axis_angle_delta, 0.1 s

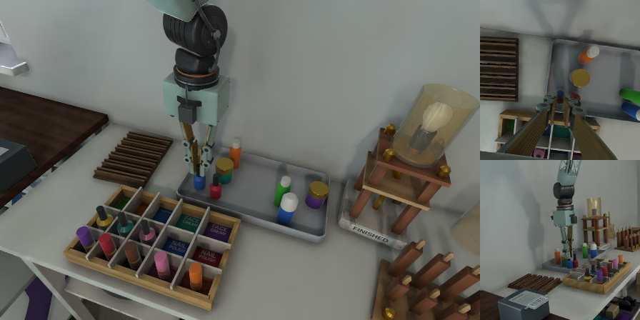R 821 160 98, 1 0 -100, 58 -81 0, 15. Base. Camera 556 -288 589, 50 55 -67, 79 -61 9

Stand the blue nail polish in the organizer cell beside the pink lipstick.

position: -2.0 -1.9 3.3; rotation: 0.36 0.91 -0.18 0.1; gripper: 0.8
base: 0.0 0.0 0.0
